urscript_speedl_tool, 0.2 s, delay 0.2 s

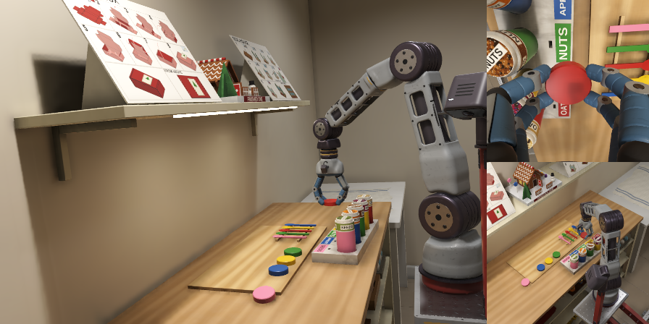R 279 326 1503, -2 100 0, -92 -2 39, 38, tips 19 -26 146, 18 28 146, -18 27 146, -18 -26 146. Base. Camera 467, -1 11 99, 100 9 0

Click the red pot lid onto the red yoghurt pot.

speedl(in_tool([-0.190, -0.140, -0.018, 0.01, 0.02, 0.08]), a=5)
rq_move(209)
set_thumb([0.000, 0.000, 0.000])
set_index([0.000, 0.000, 0.000])
set_middle([0.000, 0.000, 0.000])
set_ring([0.000, 0.000, 0.000])
set_base([0.000, 0.000, 0.00])
